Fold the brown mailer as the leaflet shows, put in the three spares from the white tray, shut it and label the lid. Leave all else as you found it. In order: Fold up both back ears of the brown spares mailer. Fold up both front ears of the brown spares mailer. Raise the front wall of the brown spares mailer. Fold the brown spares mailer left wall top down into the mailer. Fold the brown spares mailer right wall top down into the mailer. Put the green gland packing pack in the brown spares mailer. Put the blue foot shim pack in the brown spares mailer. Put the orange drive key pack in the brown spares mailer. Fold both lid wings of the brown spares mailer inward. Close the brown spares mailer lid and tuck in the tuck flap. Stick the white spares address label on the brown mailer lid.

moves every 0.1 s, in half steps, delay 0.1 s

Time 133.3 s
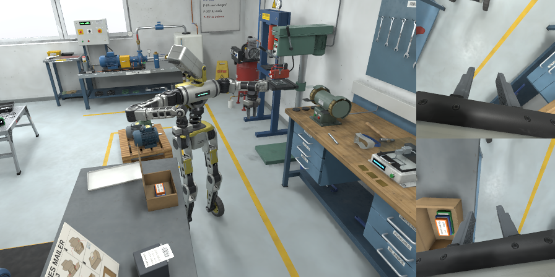C527 R459702625500600499585500553040e388656637 L565697710500600500581500558040e594661773

R537474563502490499500
R516488530
hold
hold
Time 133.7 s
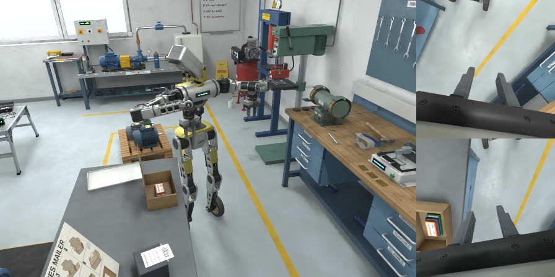C527 R466697638500600500581500559040e395655632 L566697710500600500581500558040e594661773

hold
B500500503
B500500511
B500500524
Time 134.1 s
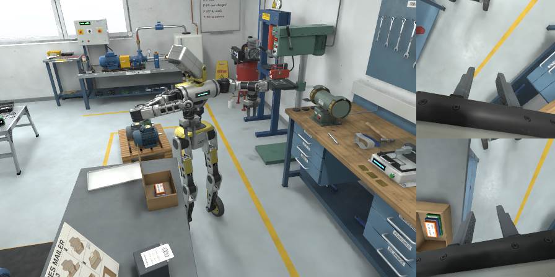C527 R466697638500600500581500559040e396655632 L566697710500600500581500558040e594661774

R503500500 L501500502500498500500 B500500536
B500500547
L501500502 B500500556
B500500564
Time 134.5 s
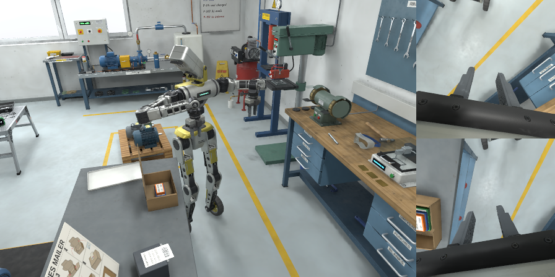C527 R477697638500600500575500567040e407655625 L568697720500600500574500567040e590661786

R501500502 B500500570
L501500502 B500500574
B500500577
R500500500 B500500577
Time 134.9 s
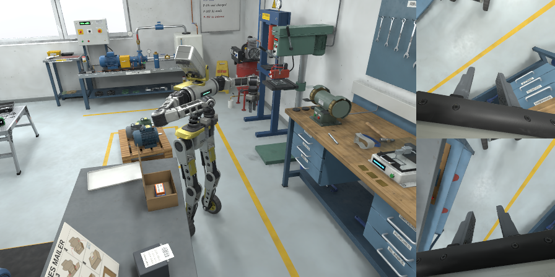C527 R498697643500600500559500581040e433655615 L570697742500600500559500581040e577661811

L498500501 B500500574
B500500569
B500500563
B500500555
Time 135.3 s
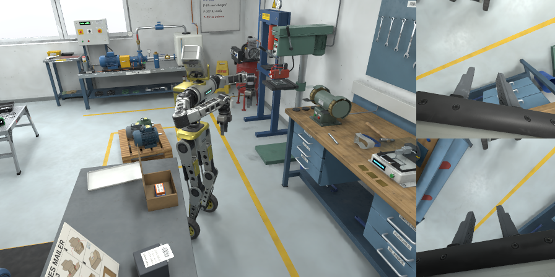C527 R519697652500600500540500592040e462655610 L567697765500600500539500592040e559661834

B500500545
L500500498 B500500535
B500500523
R498500498 L502500498 B500500510
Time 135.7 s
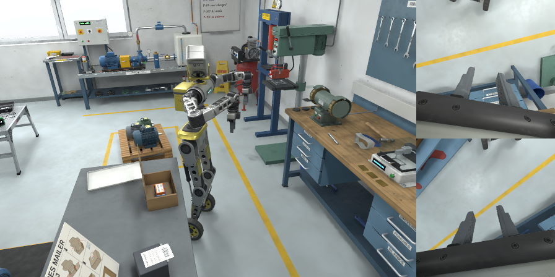C527 R532697660500600500526500597040e480655611 L563697779500600500526500597040e545661846

B502500499
B505500492
B510500486
B515500479
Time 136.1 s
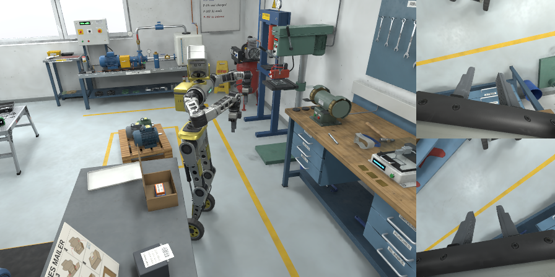C527 R533697660500600500525500597040e482655611 L564697779500600500525500597040e545661846

L502500498 B520499473
B524499467
R500500498 B528499461
B532499455
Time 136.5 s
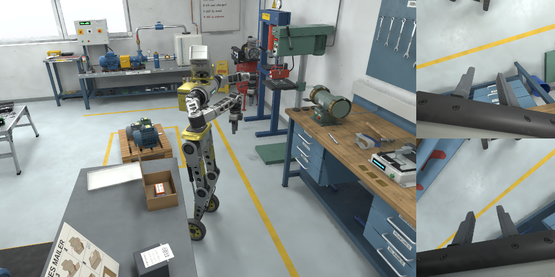C527 R534697653500600500533500594040e479655608 L574697769500600500533500595040e561661837

L500500498500502500500 B536499450
R500502498 B540498445
B543497440
B546497435
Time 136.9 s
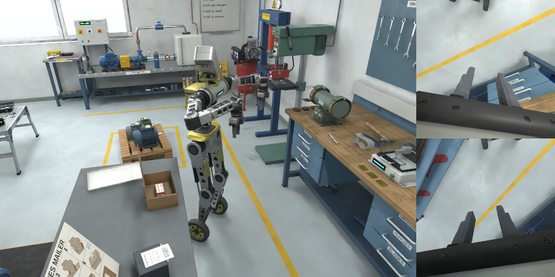C527 R535697639500600500547500588040e474655603 L592697748500600500547500588040e589661817

B549497431
B552497428
B554496425
R499500498500502500500 B556496422
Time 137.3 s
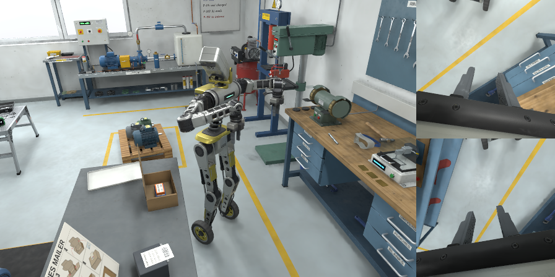C527 R532697621500600500564500577040e465655597 L611697715500600500564500577040e622661783

L499500498 B557496419
B559496418
B560495417
B560495416
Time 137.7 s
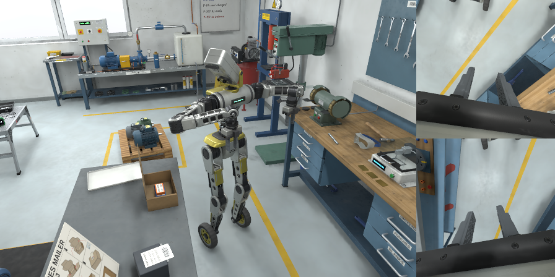C527 R525697599500600500581500559040e454655593 L624697672500600500581500559040e651661735

L499500498 B560495415
B560495415
B560495416
B559496417
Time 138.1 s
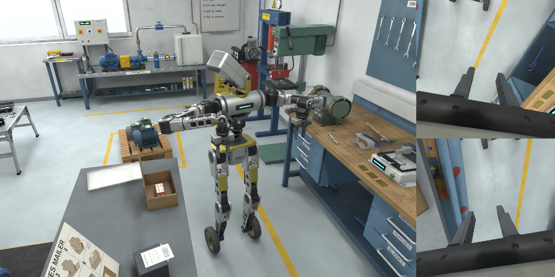C527 R511697580500600500593500536040e441655592 L625697624500600500593500536040e668661679

B558496419
B556496422
B554496424
B552497427
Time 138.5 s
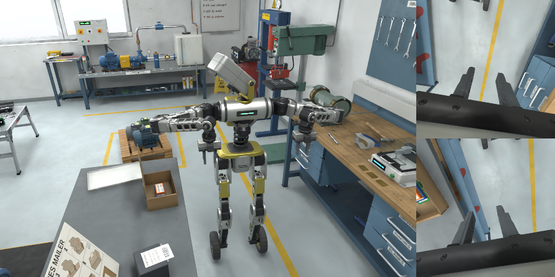C527 R494697565500600500599500512040e429655594 L616697580500600500599500512040e671661622

B549497430
B547497435
B544497439
B540498444
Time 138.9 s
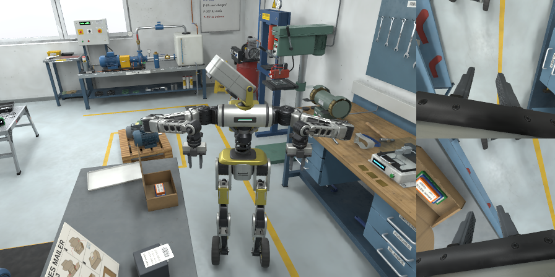C527 R477697556500600500600500491040e419655598 L599697545500600500600500491040e661661574

B536498449
L502500502 B533499454
B529499459
B524499465
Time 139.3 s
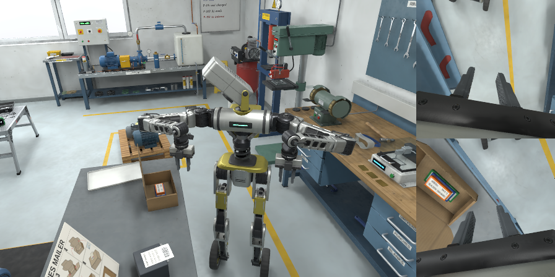C527 R462697551500600500597500475040e412655602 L581697521500600500597500475040e648661541

R502500500 B520500472
B516500478
B511500485
R500500500500498500500 L502500502 B506500491
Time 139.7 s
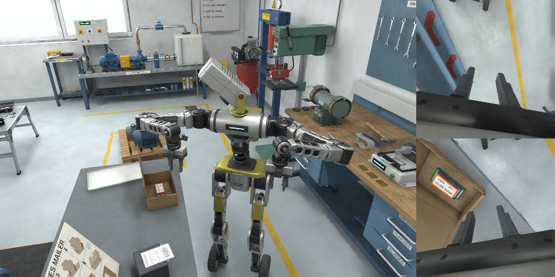C527 R454697550500600500594500466040e409655605 L570697509500600500594500467040e638661523

B502500496
R502498500 L502498502 B501500493
B500500484
B500500472
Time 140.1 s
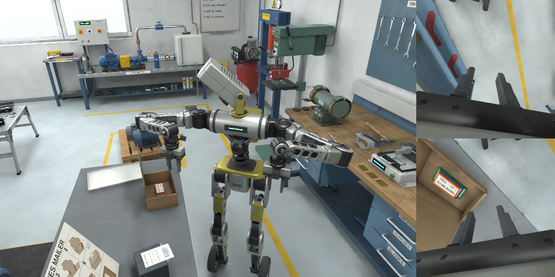C527 R453697550500600500594500465040e408655606 L568697507500600500593500464040e636661519

R498500502 L498500500 B500500462
B500500453
B500500445
B500500437
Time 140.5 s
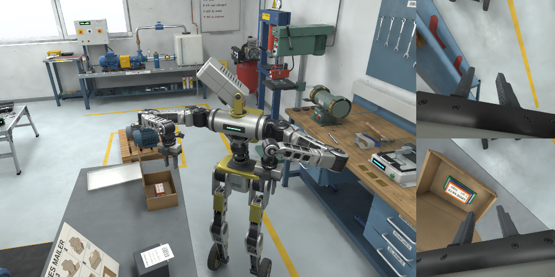C527 R447697560500600500589500455040e409655620 L557697505500600500589500454040e626661509

R499500502 L498500500 B500500431
B500500427
R501500502502502499500 B500500423
B500500421
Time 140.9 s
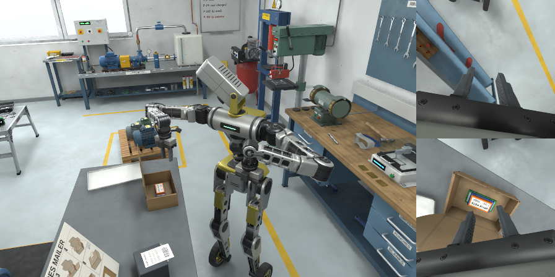C527 R440697580500600500578500438040e415655647 L535697503500600500578500437040e604662493

R500500500500500500500 B500500420
B500500422
B500500424
B500500428
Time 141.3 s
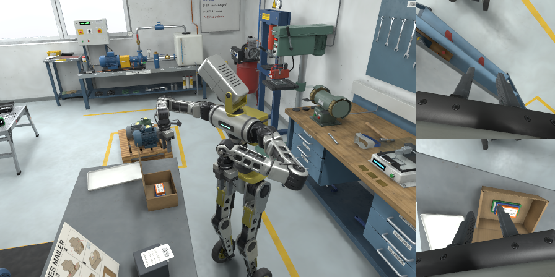C527 R436697605500600500561500421040e428655675 L511697507500600500561500420040e575662481

B500500432
B500500439
B500500447
B500500455
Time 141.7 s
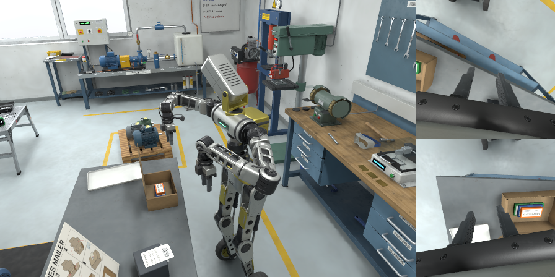C527 R438697626500600500543500410040e445655697 L491697515500600500543500410040e549662476

R500500497 L501500498 B500500464
B500500474
B500500485
L501500498
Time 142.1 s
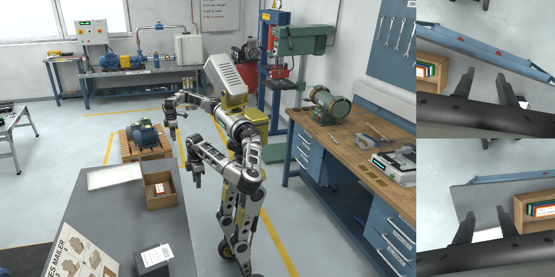C527 R441697637500600500533500405040e456655706 L481697521500600500532500405040e534661476

R498500499
hold
hold
hold
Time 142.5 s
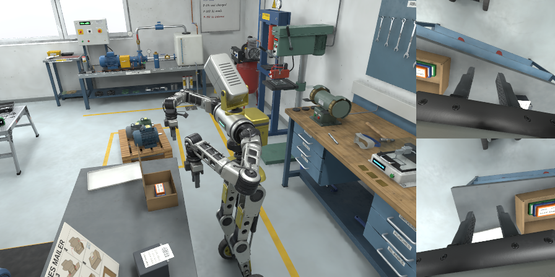C527 R441697637500600500532500405040e456655707 L481697521500600500532500405040e533661476

E503499
E519499
E547498
E581497
E611495
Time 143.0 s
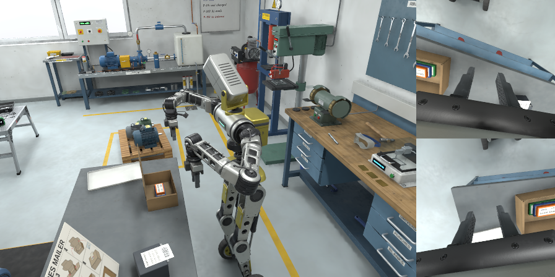C527 R441697638500600500532500405040e456655707 L481697521500600500532500405040e533661476

E635494
E648494
E651494
E642495
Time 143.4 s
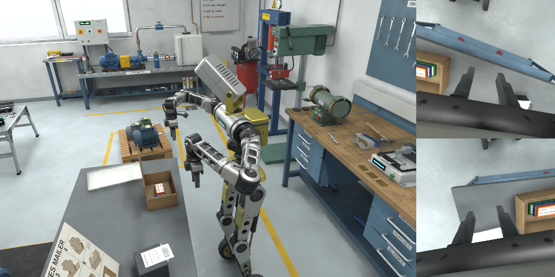C527 R441697638500600500532500405040e456655707 L481697521500600500532500405040e533661476

E622495
E593496
E558497
hold
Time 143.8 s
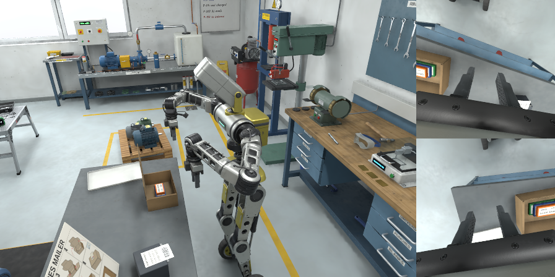C527 R441697638500600500532500405040e456655707 L481697521500600500532500405040e533661476

hold
hold
hold
hold
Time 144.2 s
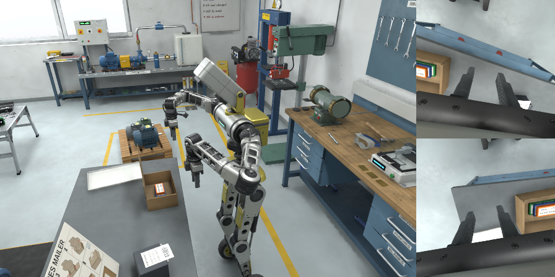C527 R441697638500600500532500405040e456655707 L481697521500600500532500405040e533661476

hold
R483500493494486505492 L480500498502514507490
R467500484487472507500 L461500496507528513500
R462500482485468508497 L453500496508534515500
R462500482485468508500 L453500498508534515500
